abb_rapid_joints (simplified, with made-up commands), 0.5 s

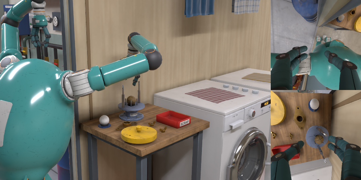R joints 115 68 -70 96 110 -89 -22, 521 -157 239, 4 19 -98, 21 96 20, 65, tips 0 -41 145, 12 40 146, -12 40 147. L joints 158 75 -61 117 -25 111 7, 200 159 450, 0 0 -100, 0 -100 0, 46, tips 0 32 145, 12 -31 147, -12 -31 147. Torso joints 418. Base. Camera -941 -1218 672, 79 55 -26, 57 -82 0
T_ROB_R: MoveAbsJ [115.5,68.3,-70.2,95.5,109.8,-89.4,-22.1], v10, fine, tool0;
T_ROB_R: g_MoveTo 64.8;
T_ROB_R: Set_thumb [0.0,-41.5,145.0];
T_ROB_R: Set_index [11.5,40.5,146.4];
T_ROB_R: Set_middle [-11.5,40.4,146.5];
T_ROB_L: MoveAbsJ [157.7,75.3,-61.4,116.7,-25.0,111.4,6.6], v10, fine, tool0;
T_ROB_L: g_MoveTo 45.6;
T_ROB_L: Set_thumb [0.0,31.8,145.3];
T_ROB_L: Set_index [11.5,-30.9,146.8];
T_ROB_L: Set_middle [-11.5,-30.9,146.8];
Set_torso [418.0];
Set_base [0.0,0.0,0.0];

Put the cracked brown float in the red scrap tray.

T_ROB_R: MoveAbsJ [105.7,61.7,-71.9,86.9,105.3,-75.0,-29.4], v300, fine, tool0;
T_ROB_R: g_MoveTo 64.9;
T_ROB_R: Set_thumb [0.0,-41.7,145.0];
T_ROB_R: Set_index [11.5,40.9,146.4];
T_ROB_R: Set_middle [-11.5,40.6,146.5];
T_ROB_L: MoveAbsJ [158.0,75.3,-61.4,116.5,-24.8,111.5,6.7], v10, fine, tool0;
T_ROB_L: Set_thumb [0.0,32.0,146.0];
T_ROB_L: Set_index [11.5,-31.1,146.9];
T_ROB_L: Set_middle [-11.5,-31.1,146.9];
Set_torso [417.1];
